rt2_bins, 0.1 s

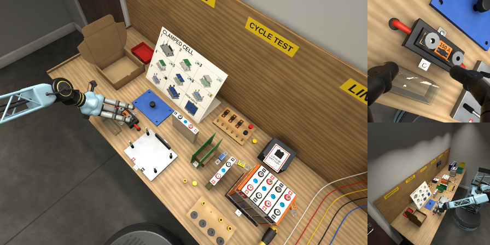R 626 -478 866, -18 -43 -88, -82 -43 38, 74, tips 0 -56 176, 30 123 158, 0 41 178, -30 125 157. Base. Camera 75 -357 1712, 29 -35 -89, -71 -70 4

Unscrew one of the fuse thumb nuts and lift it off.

0 129 122 129 143 127 144 163 128 130 128 128 128 128 128 125 128 128 128 128 128 128 128
